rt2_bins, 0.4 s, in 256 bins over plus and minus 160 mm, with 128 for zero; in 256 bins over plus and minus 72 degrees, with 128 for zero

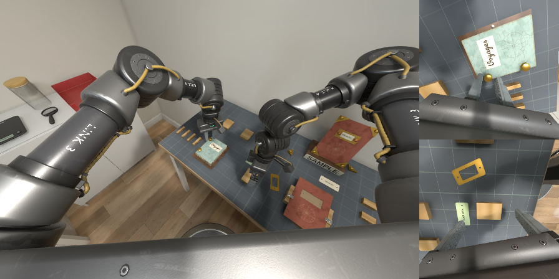R 366 -202 72, 0 0 -100, -88 47 0, 110. L 575 -34 52, 0 0 -100, -28 96 0, 28. Base. Camera 126 -5 606, 62 -4 -79, -6 -100 0

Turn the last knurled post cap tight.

0 128 128 128 128 128 128 0 129 183 155 128 129 169 98 128 128 128
